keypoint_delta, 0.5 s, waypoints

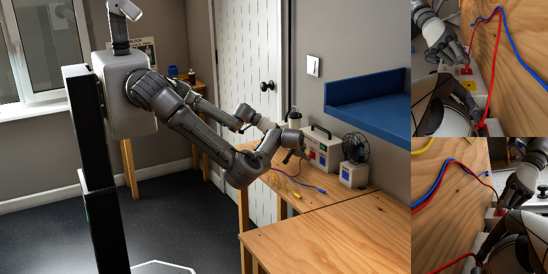R 368 802 1643, 66 71 26, -37 -1 93, 2, tips 17 38 123, 18 64 125, 7 48 74, -11 44 65. L 307 801 1838, 72 65 23, -38 9 92, 1, tips 18 -39 122, 20 -63 124, 7 -49 67, -12 -47 60. Camera 845, -3 38 92, 100 7 0

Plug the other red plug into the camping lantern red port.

R503502503499500505502500497t502518493i503483491m500501494r500502495 L500500499501500496498501504t505484493i501515493m500500499r501501500
